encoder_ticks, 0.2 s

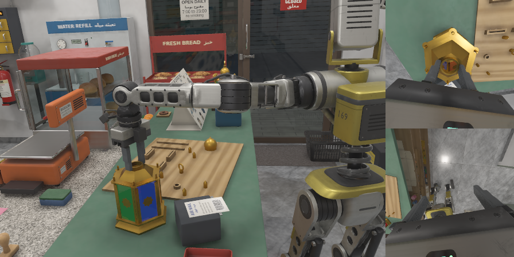R joints 154 37 -126 90 -43 101 -139, 388 -217 416, 0 0 -100, 0 -100 0, 110. L joints 73 134 -82 70 -77 90 -18, -17 715 191, 0 0 -100, 70 -71 0, 43. Torso joints 464. Base. Camera -899 686 603, 93 -16 -34, -18 -98 -5
3803,2473,618,3067,1557,3199,466,110,2879,3569,1115,2847,1167,3071,1843,43,464,0,0,2048

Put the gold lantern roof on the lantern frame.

3803,2473,618,3067,1557,3199,466,110,2879,3570,1115,2847,1167,3071,1843,57,464,0,0,2048
